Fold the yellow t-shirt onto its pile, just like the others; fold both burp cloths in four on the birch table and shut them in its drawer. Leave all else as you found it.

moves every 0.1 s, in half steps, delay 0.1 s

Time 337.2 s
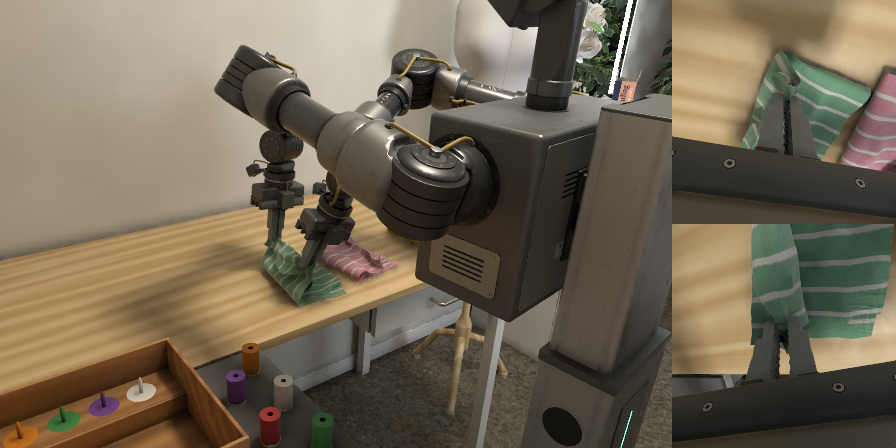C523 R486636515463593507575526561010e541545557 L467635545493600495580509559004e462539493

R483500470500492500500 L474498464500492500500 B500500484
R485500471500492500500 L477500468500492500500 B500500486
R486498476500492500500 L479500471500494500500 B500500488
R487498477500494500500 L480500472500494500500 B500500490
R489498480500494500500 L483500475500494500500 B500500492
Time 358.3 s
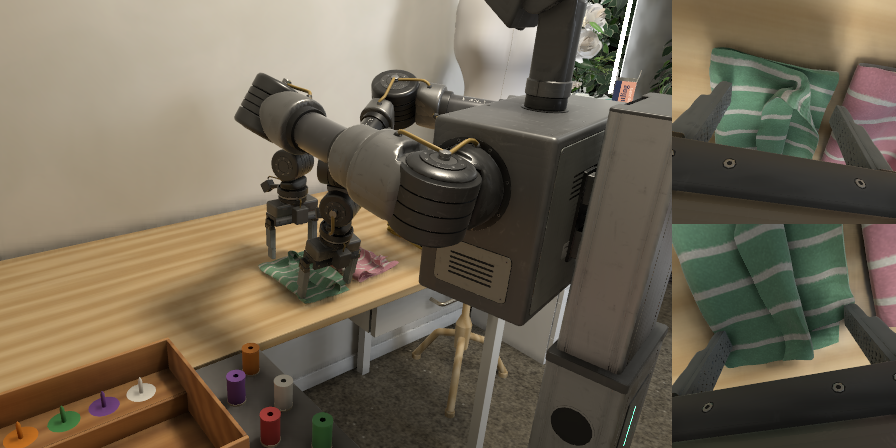C523 R497653522487597519582499558109e531555555 L477645551500600500583500556086e471550495

L505490503
L505490503500500500487
L505488503500500500500
L504488505500500500489
L504488505500498500500
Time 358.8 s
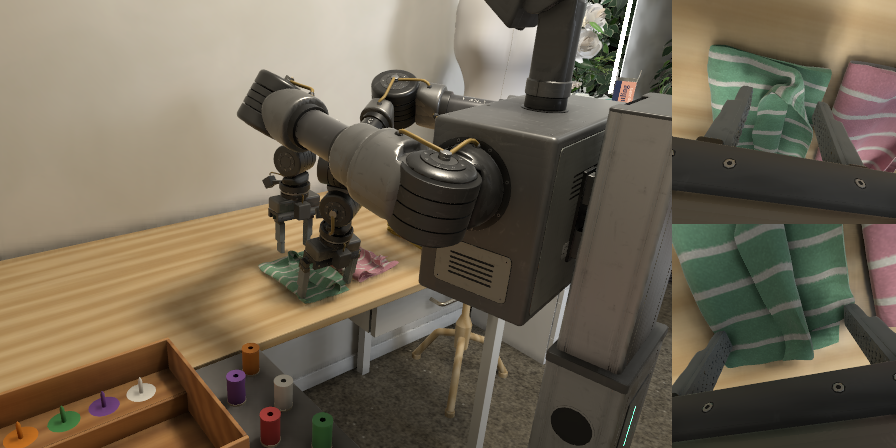C523 R497653522487597519582499558109e531555555 L478643552500600500582500557052e472549495

L504490505500498500492
L504490505
L503492503
hold
hold
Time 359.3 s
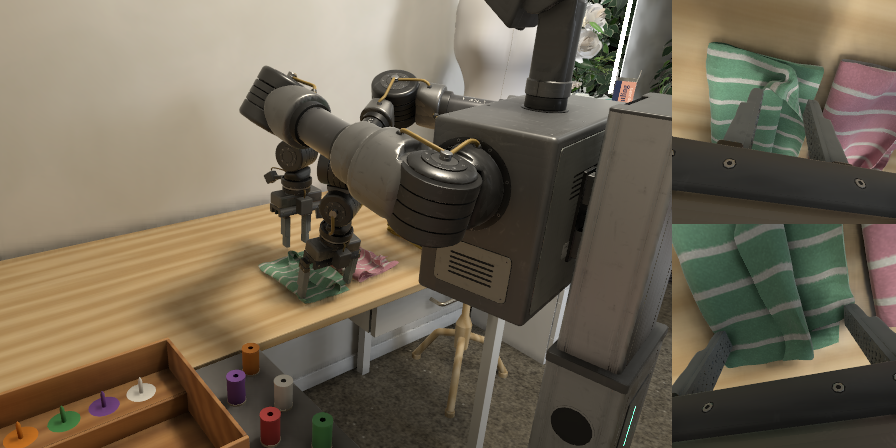C523 R497653522487597519582499558109e531555555 L479640553500600500582500558040e473547496

hold
L499502498
L497504497500498500504
L496508495
L496512495500498500506
L495518497500498500500
L495522497500498500503
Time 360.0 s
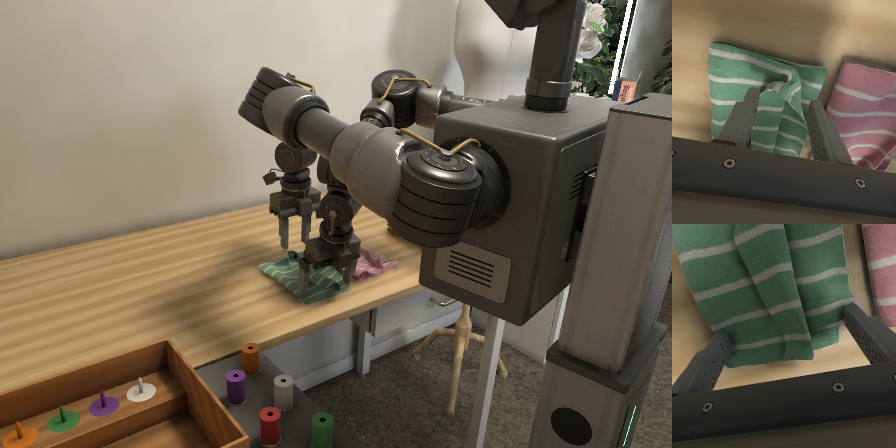C523 R497653522487597519582499558109e531555555 L478642552500600500581500558046e472549495

L496526498500498500500
L499526498500498500500
L499526498500498500500
L500520500500498500493
L501514502
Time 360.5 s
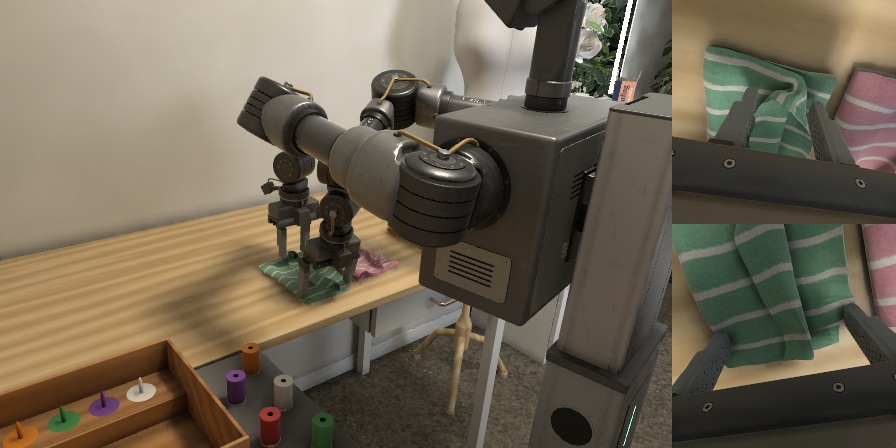C523 R497653522487597519582499558109e531555555 L478648551500600500580500560049e472553495

L503506503500500500484
L503500503
L504498502500500500476
L504500502
L505500503500500500479
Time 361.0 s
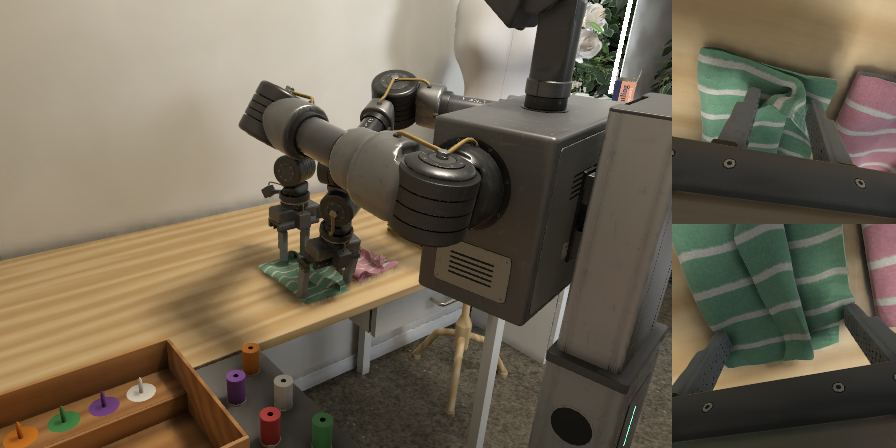C523 R497653522487597519582499558109e531555555 L478649552500600500580500560031e473554496

hold
L503500503500500500491
L503500503
L504500505500500500495
L504500505
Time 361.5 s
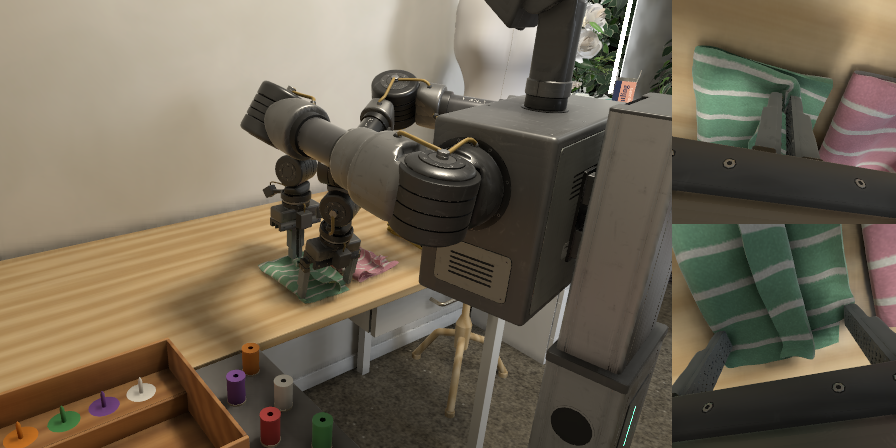C523 R497653522487597519582499558109e531555555 L479649553500600500580500560003e473554497

hold
L501500502
hold
hold
L503496503
L505494506
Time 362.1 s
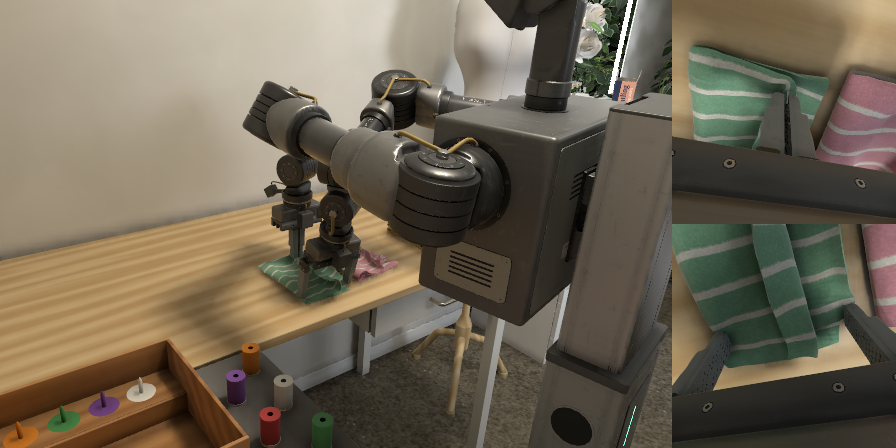C523 R497653522487597519582499558109e531555555 L479649553500600500580500560003e474554497

L506492511
L507492512
L508494514
L510494515
L510498515
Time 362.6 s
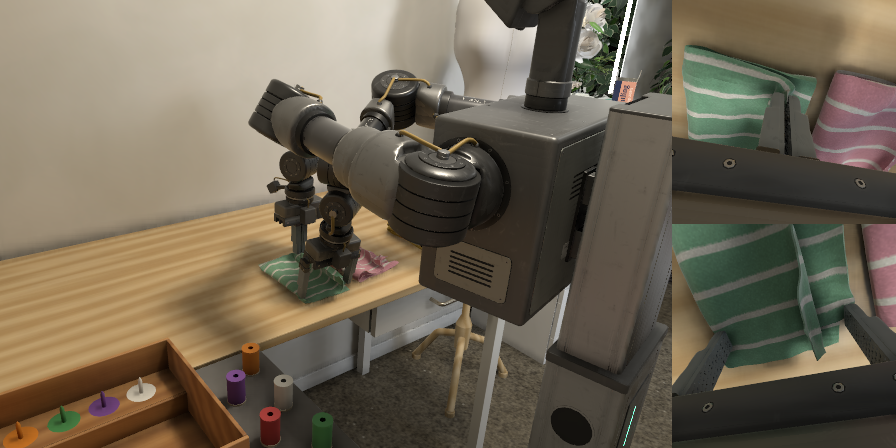C523 R497653522487597519582499558109e531555555 L481647556500600500580500560003e477554499

L507500515
L507504512
L507506512
L506508511
L503506507
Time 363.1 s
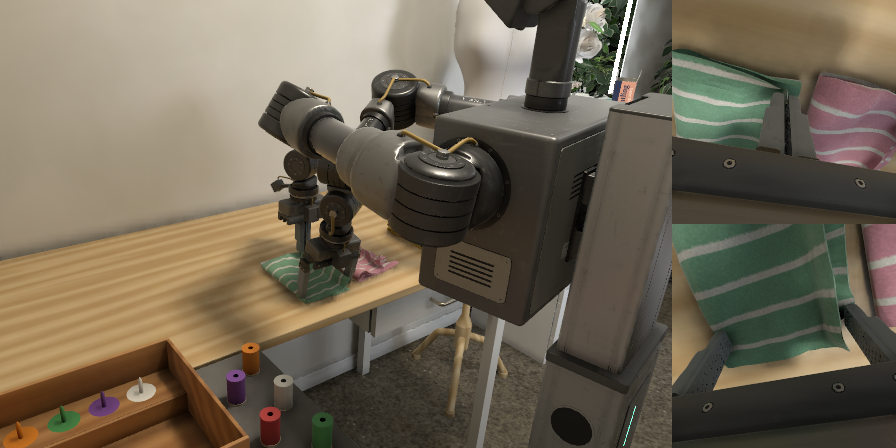C523 R497653522487597519582499558109e531555555 L483648559500600500580500560003e481555502

L503504503
L501502502
hold
hold
L500500503500500500510
L500500503500500500515
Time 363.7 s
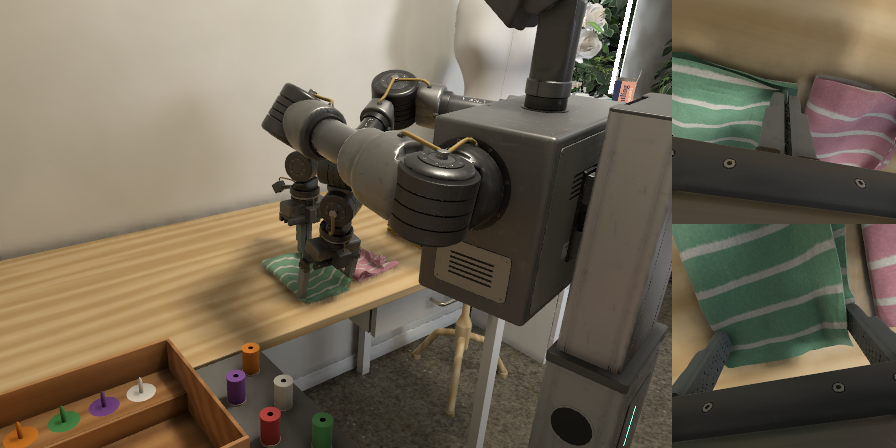C523 R497653522487597519582499558109e531555555 L483649560500600500580500560003e482556502

L501500504
R500500500 L503500503500500500508
R501490502500500497500 L503500503
R501478502 L503498503
R505466503499500498500 L501492502
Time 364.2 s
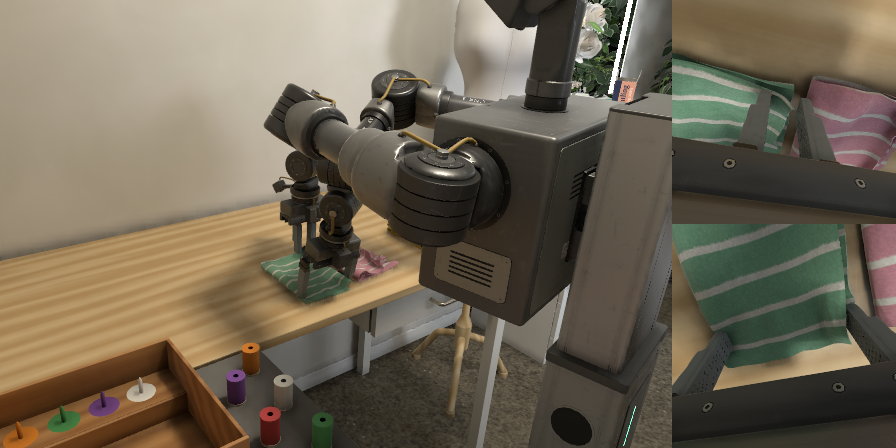C523 R497652523488597519582499558109e531554555 L484649561500600500580500560026e483556503

R508460504497498500490e510464512 L500486500
R513458510496498498500e514450514 L497480497500498500500
R518458516497498497480e518440516 L495476494
R526460520497498497500e522446521 L491470489
R532464523497496497488 L486468486500498500500
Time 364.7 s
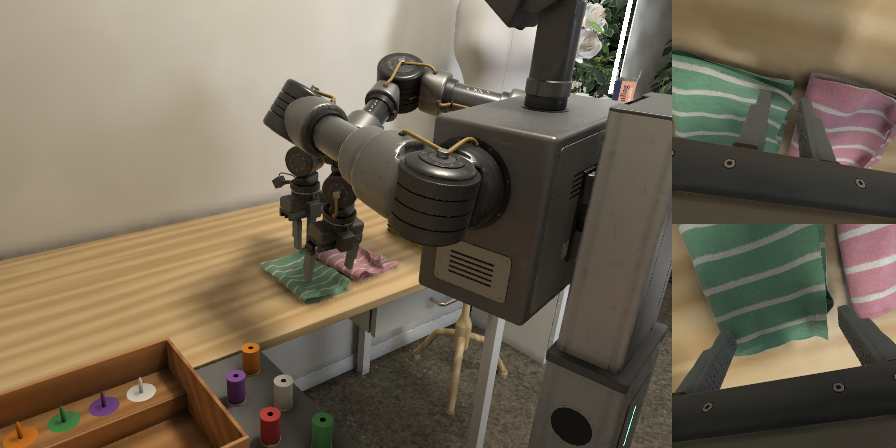C523 R499642525489598517581499559089e535543558 L483645560500600500579500561026e481552502

R539468530496496498500 L479464481
R546474535496498498491 L474464474
R550480540496498498500 L464464465500498500500
R551486538497496497490 L455466457
R553494540497496497500 L446468448e446464448
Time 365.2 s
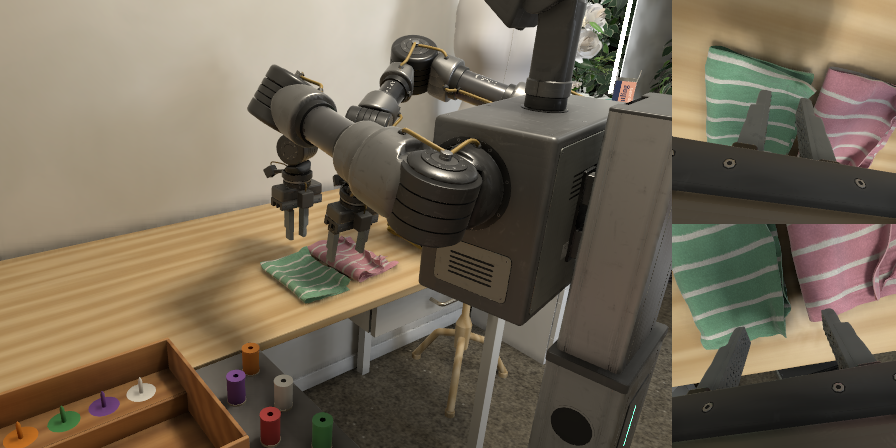C523 R510636533490599514579500561064e543537570 L477636554499600500579500562026e472545494

R553498540495498497490 L440470441500498500500e444464443
R551502538495498497500 L435472434499496498500
R547504537496498498490 L429476431
R542508530497496497500 L429480431
R534508527 L429484431500498500500
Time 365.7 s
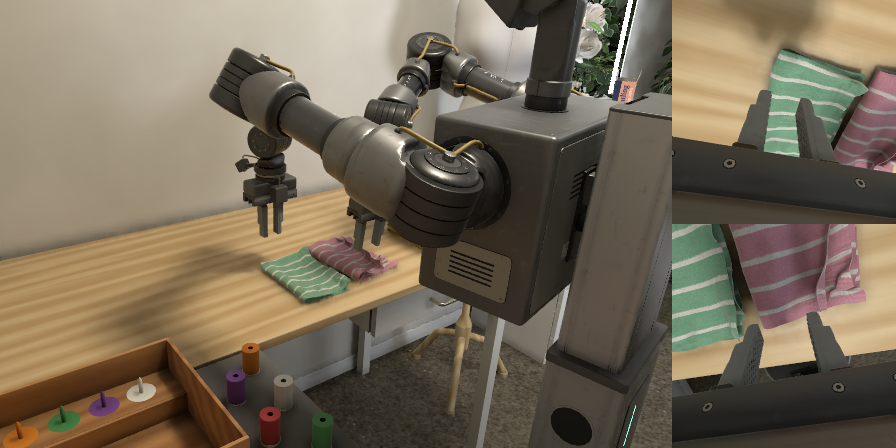C523 R522636542491599510578500563040e553538582 L462630539500600500577500563026e459538479

R529508520497498497500 L435486434
R524508517 L438490439
R518508513499498498500 L450492450
R514506512499498498500 L460494460
L477496478
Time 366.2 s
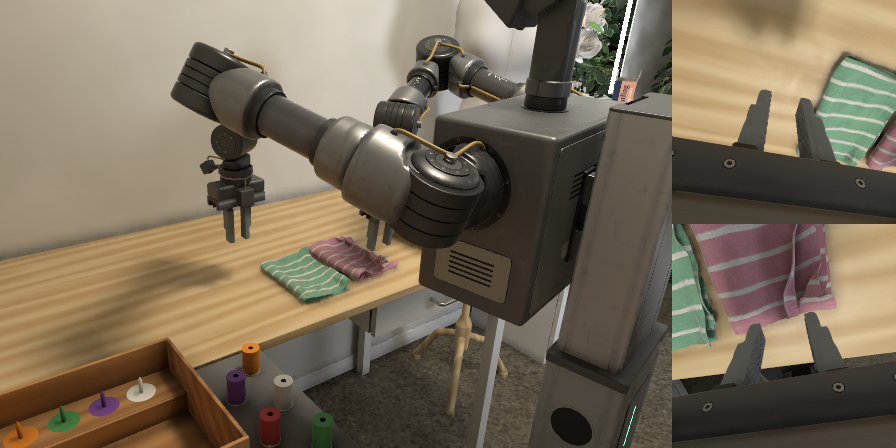C523 R528638547493599509577500564040e558539587 L448627525500600500577500564026e450536466

L488498489
hold
hold
R500500500
R501502502
R501506504
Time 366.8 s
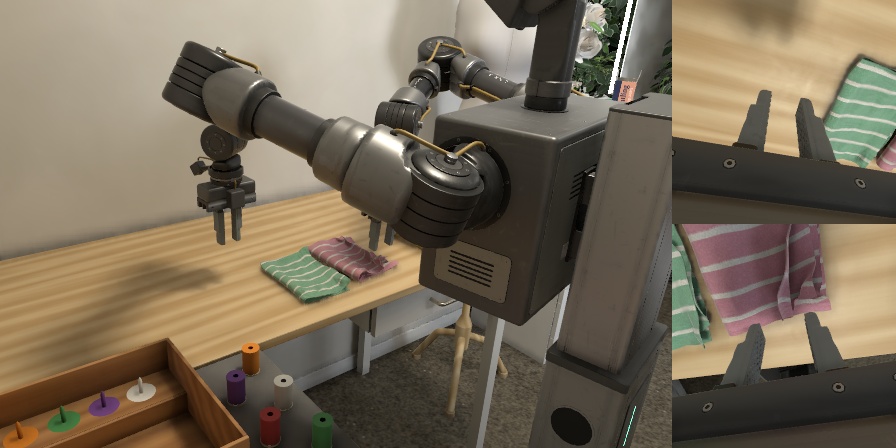C523 R528638547494599508576500565040e559540588 L445627523500600500577500564026e450536465

R502512506497500500500
R502518509496500498500e506512508
R503524510
R503530510497498497500
R502532506
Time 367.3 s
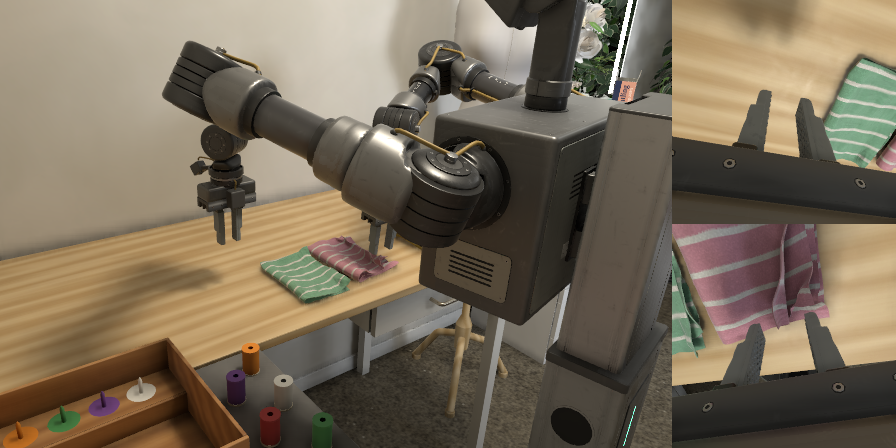C523 R529643549495600506576500565040e560543590 L445627523500600500577500564026e450536465

R502534506497498497500
R501532504
R500528503497500500500
R498520501497500500500
R500510500
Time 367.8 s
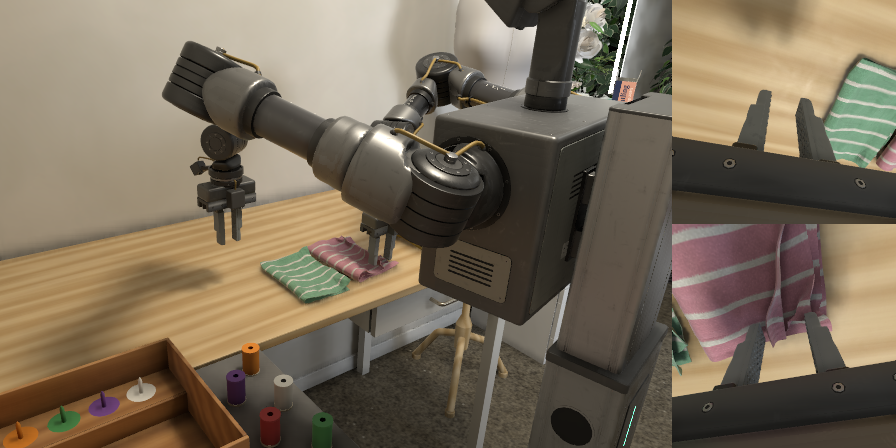C523 R529650550496600504576500566040e560550591 L445627523500600500577500564026e450536465

hold
hold
R500500500500500500494
R500500500
hold
hold
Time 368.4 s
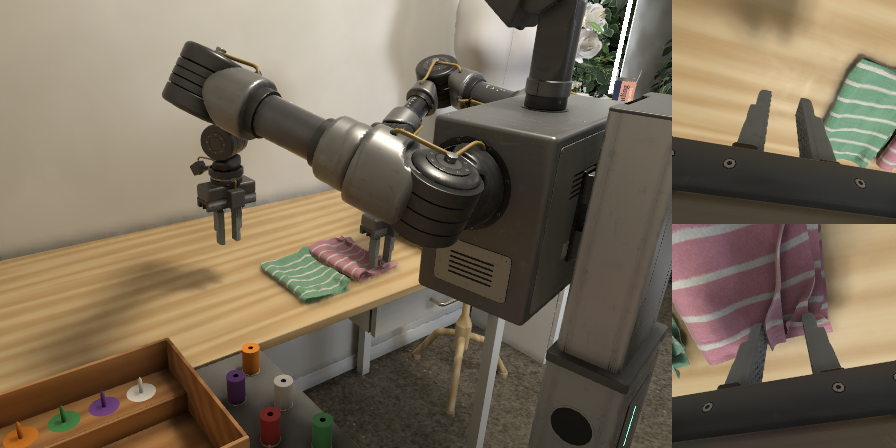C523 R529650550497600504575500566034e560550591 L445627523500600500577500564026e450536465

R502500499500500500493
hold
hold
hold
R500498500500500500493
hold
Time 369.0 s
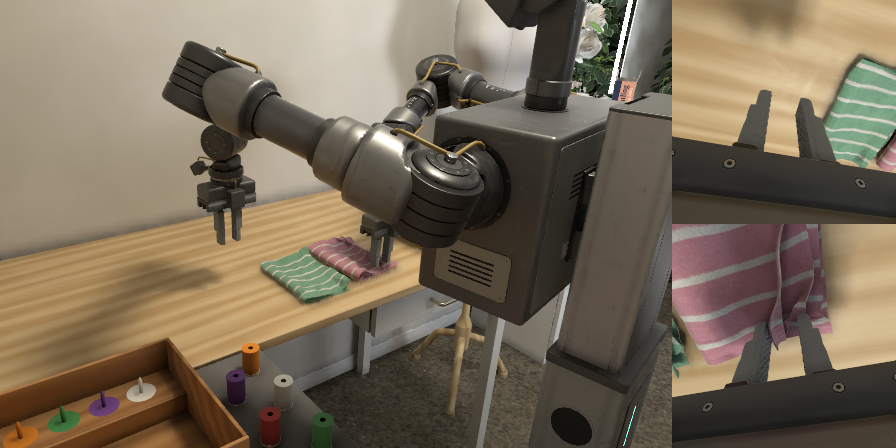C523 R529650550497600504575500566021e560550591 L445627523500600500577500564026e450536465

hold
R500500500
R500500500500500500492
hold
hold
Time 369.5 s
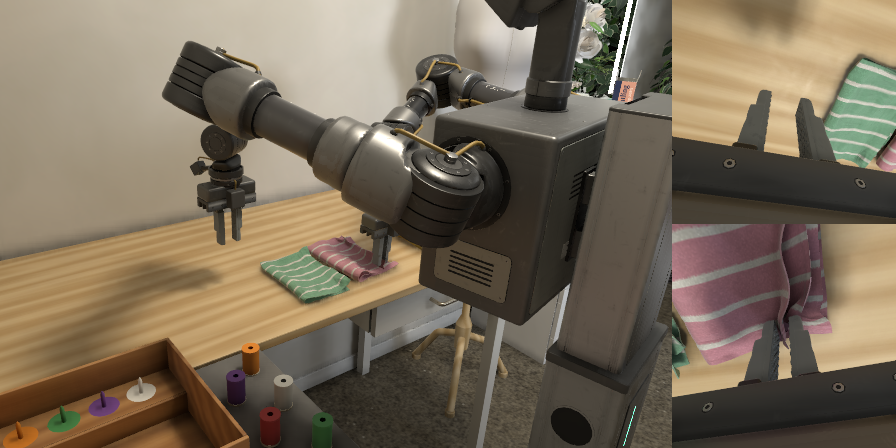C523 R529650550497600504575500566012e560550591 L445627523500600500577500564026e450536465

hold
R500500500500500500497
hold
R500500500500500500497
hold
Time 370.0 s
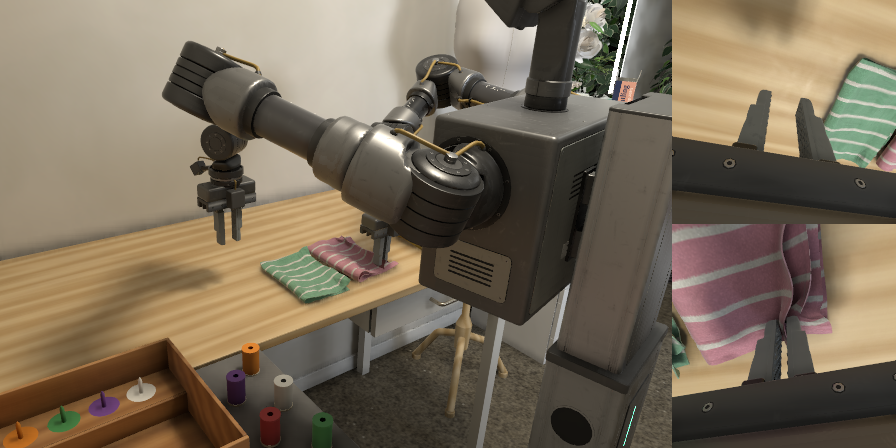C523 R529650550497600504575500566002e560550591 L445627523500600500577500564026e450536465

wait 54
R503496500500500503500
R505494503497500505500
R511492507495500509500
R513492510493500511500
R513492510492500512500
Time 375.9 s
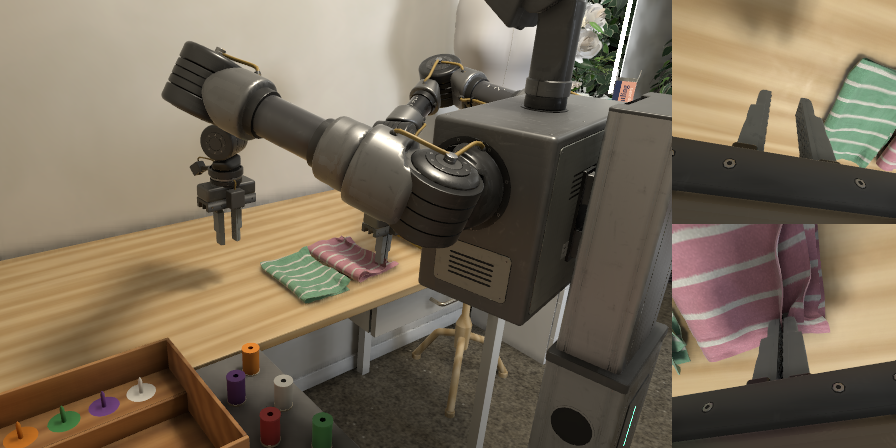C523 R530649551493600501575505566002e565550595 L445627523500600500577500564026e450536465

R513496510490500513500
R515500509490500513500
R515504509492498512500
R512506508492498509500
R509506505493500508500
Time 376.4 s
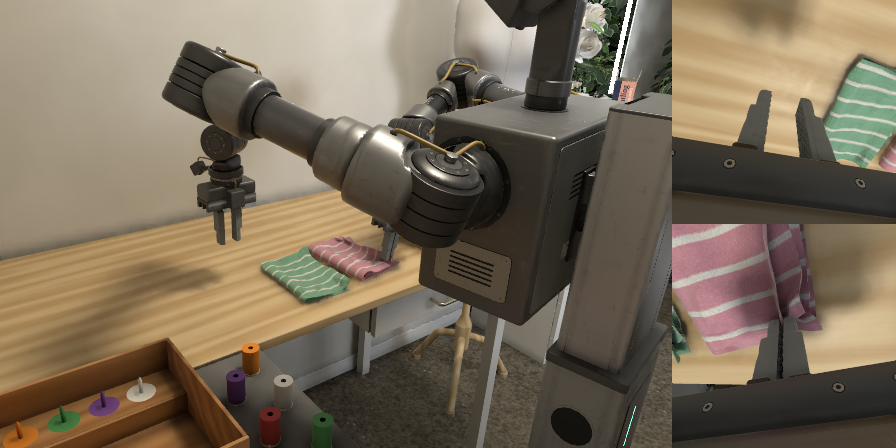C523 R533649553483598494574517565002e578553602 L445627523500600500577500564026e450536465

R505504503
hold
hold
R500504500503502495500
R501506502505504491500
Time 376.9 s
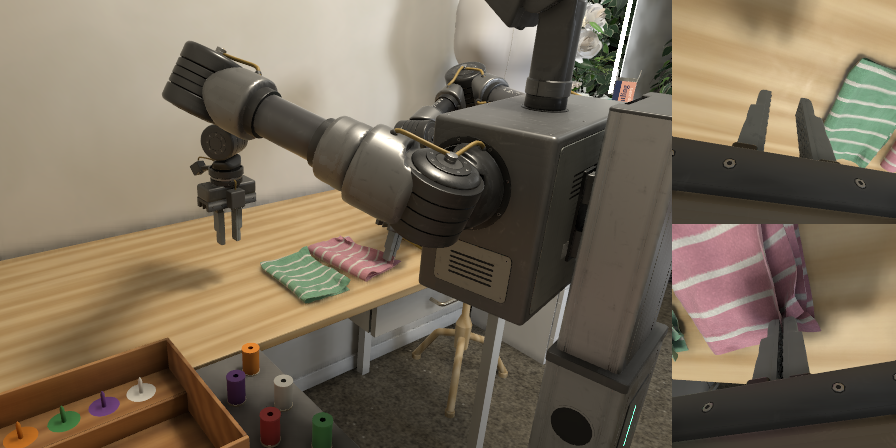C523 R534649554480598492574520565002e580554603 L445627523500600500577500564026e450536465

R501508502508504488500
R501508504510506487505 L500500500
R504506505507504489500e467488481
R507504505504502492507
R508502507503500495500
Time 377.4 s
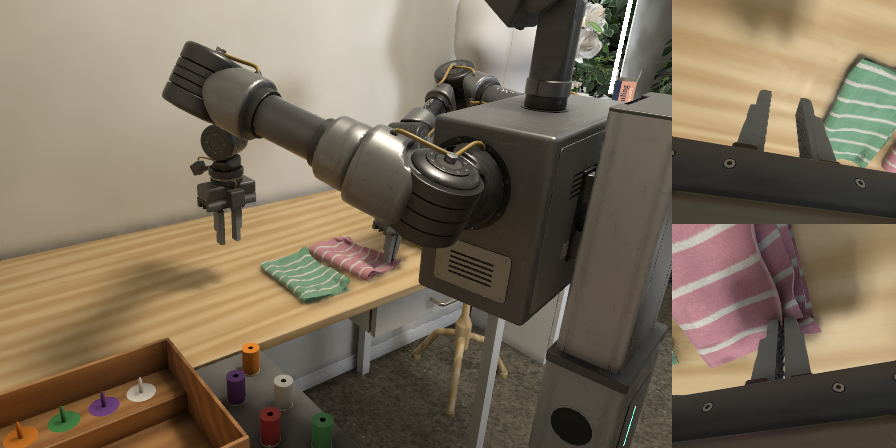C523 R535651555489599498577509563008e572552599 L445627523500600500577500564026e450536465

R508500507505500496505
R507500505505500496500
R507500505503500495504
R508500507503500495500
R508500507505500493505
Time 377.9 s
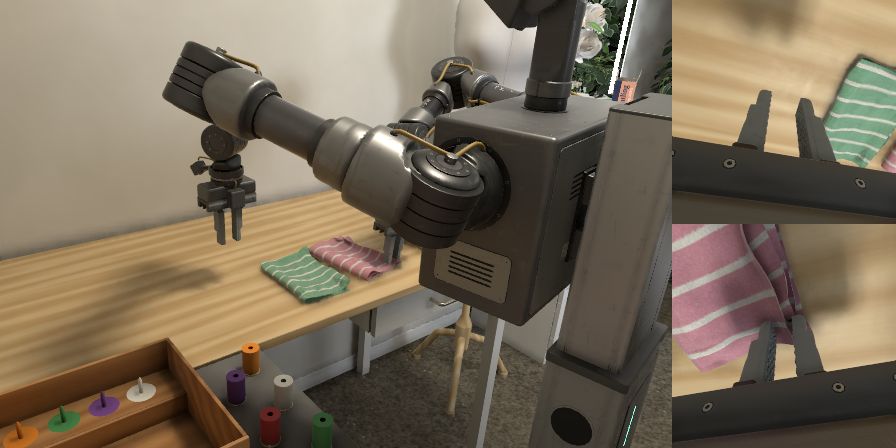C523 R536651556493600501577505563018e571551598 L445627523500600500577500564026e450536465

R509502505503500495500
R507500505503500495500
R511500507
R513500510
R514500512
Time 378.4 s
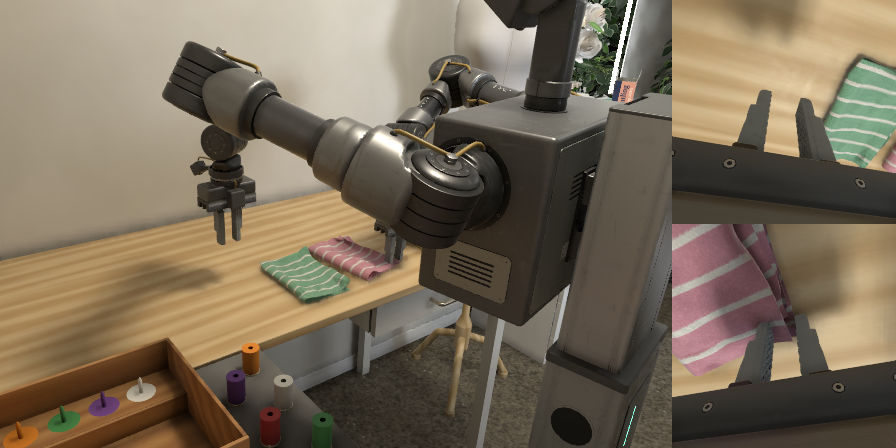C523 R538651557497600504578500563023e570551598 L445627523500600500577500564026e450536465

R514500512
R513500510
R513498510500500500503
R508490509
R503480507500500500503
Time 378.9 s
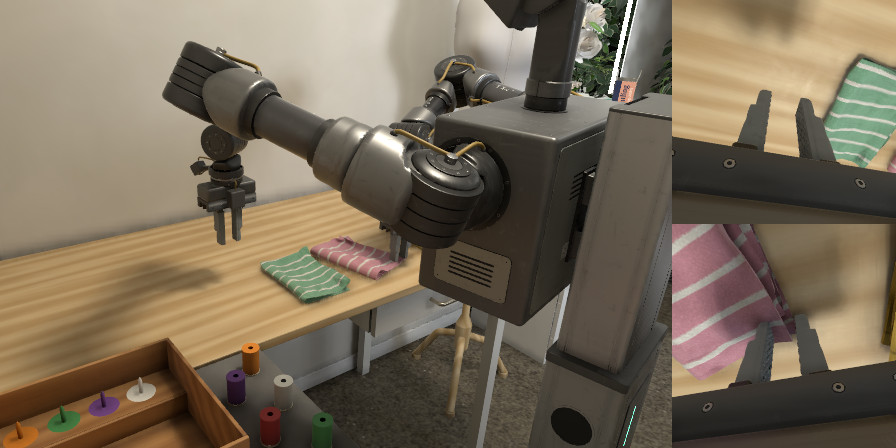C523 R542651560497600504578500563026e574550600 L445627523500600500577500564026e450536465

R497474505
R492470506499502498500
R486468511
R478466518499502498504
R471466521
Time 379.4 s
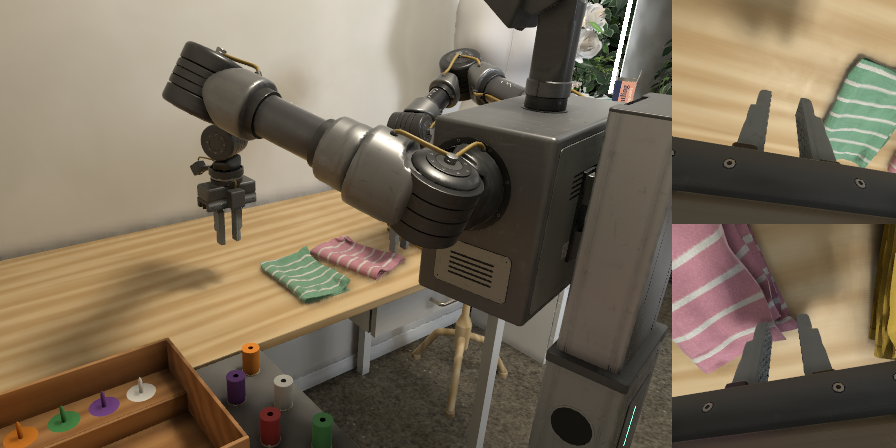C523 R540645562497600503578500562030e576545600 L445627523500600500577500564026e450536465

R462468526499500498500
R454472529499500498500e492476491
R448476534499502498504e490478490
R442482536
R440486538499502498500
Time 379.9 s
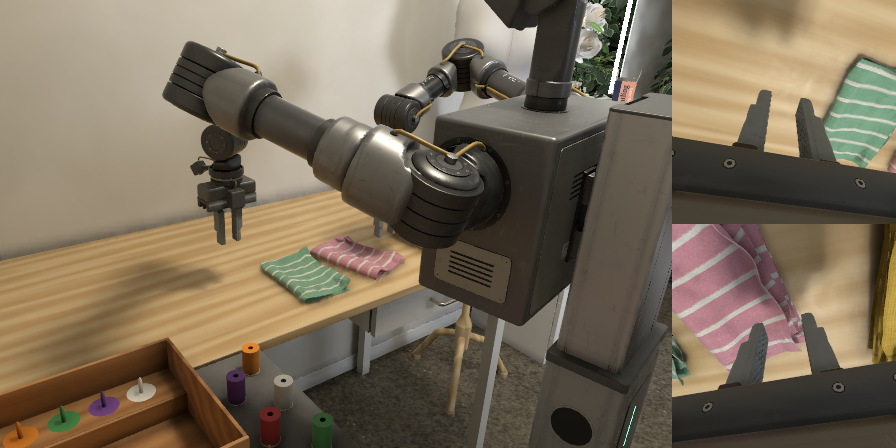C523 R530638569498600502579500562034e574540598 L445627523500600500577500564026e450536465

R440492538
R442496536497502500504
R445500534
R451502532
R460504527500500500500
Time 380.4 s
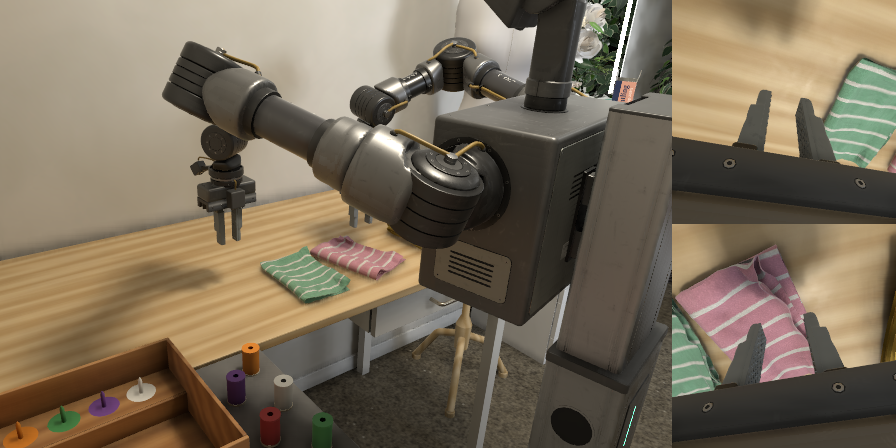C523 R516637577500600500579500561038e568541595 L445627523500600500577500564026e450536465

R465506523
R473506517
R478504515500502500503
R489502509
hold
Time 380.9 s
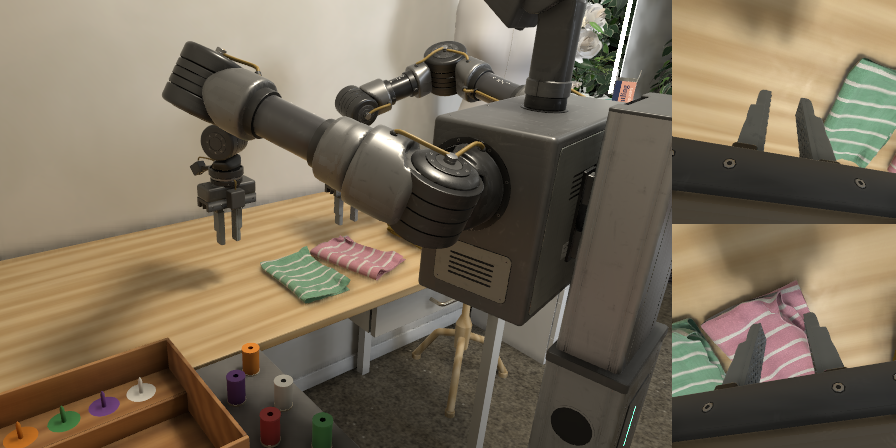C523 R508638582500600500580500560038e564543592 L445627523500600500577500564026e450536465

hold
R500500500
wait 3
R499504498500496500497
R499508498500494500500
R497516500500490500500
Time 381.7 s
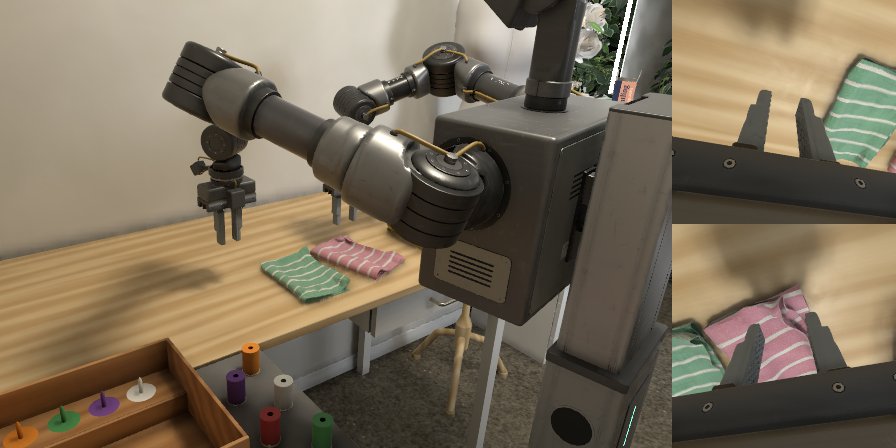C523 R508638582500600500579500561041e563543592 L445627523500600500577500564026e450536465

R497520500500490500497
R497528500500488500500
R497532500500488500500
R497534500500486500500e488516494
R497534500500488500500
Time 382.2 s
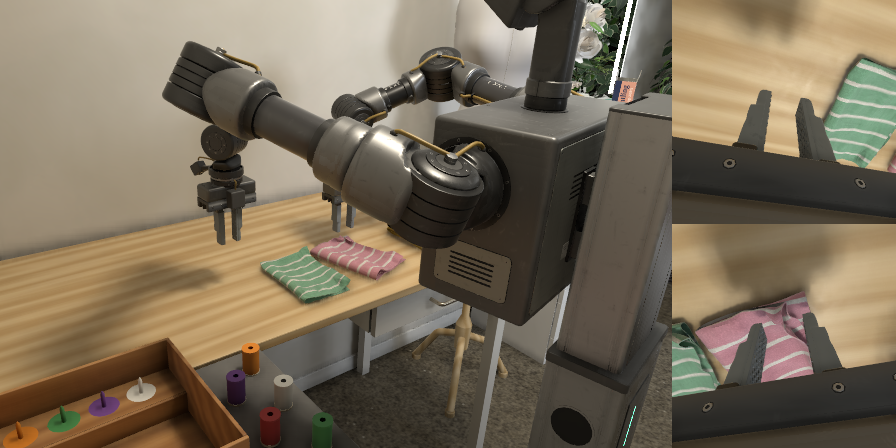C523 R507644582500600500573500568036e561547591 L445627523500600500577500564026e450536465

R499530498500490500500
R500526500500492500497
R500516500
hold
hold
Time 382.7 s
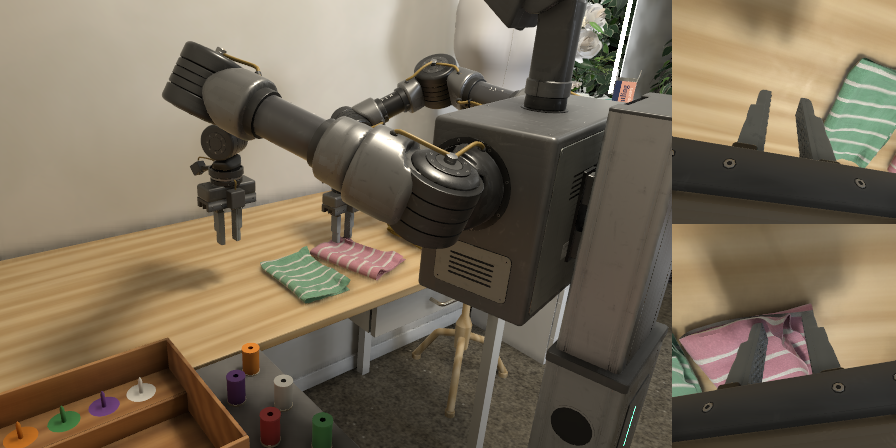C523 R507650582500600500568500573033e560550591 L445627523500600500577500564026e450536465

R500498500500500500492
hold
hold
hold
R502500499500500500494
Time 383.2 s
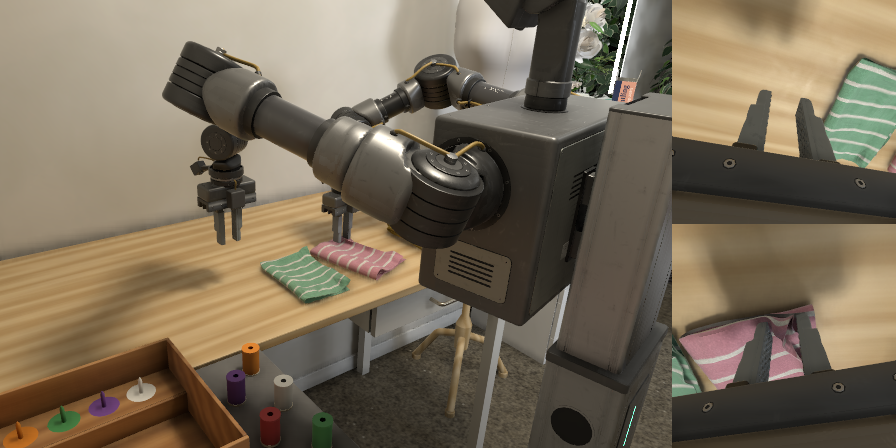C523 R507650582500600500568500573025e560550591 L445627523500600500577500564026e450536465

hold
hold
hold
R500500500500500500493
hold
hold
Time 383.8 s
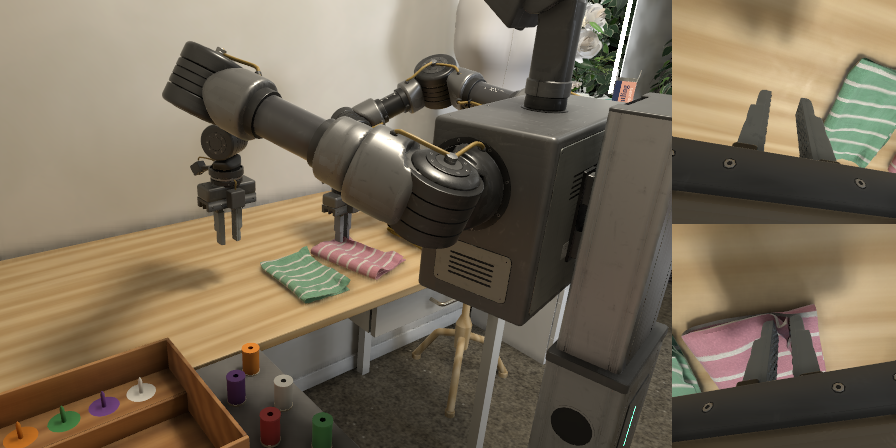C523 R507650582500600500568500573013e560550591 L445627523500600500577500564026e450536465

hold
R500500500500500500495
hold
R500500500500500500495
R500498500500500500495
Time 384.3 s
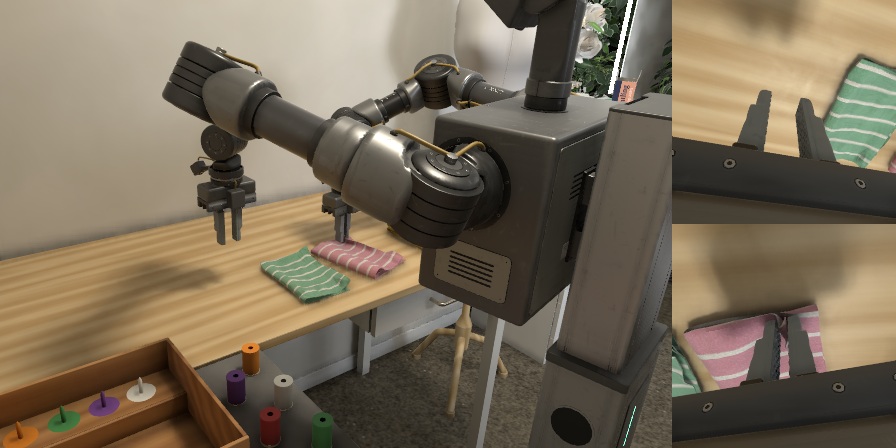C523 R507650582500600500568500573004e560550591 L445627523500600500577500564026e450536465

hold
hold
hold
R501500502501500502490
hold
R500500500500500500500
